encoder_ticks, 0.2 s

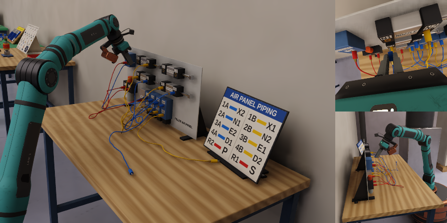R joints -49 19 60 -20 75 -142, 685 610 291, 53 11 -84, 21 -98 0, 13. Base. Camera 193 -1059 617, 38 87 -32, 92 -38 5
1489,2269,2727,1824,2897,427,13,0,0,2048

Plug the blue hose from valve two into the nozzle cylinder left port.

1504,2312,2641,1874,2989,392,0,0,0,2048
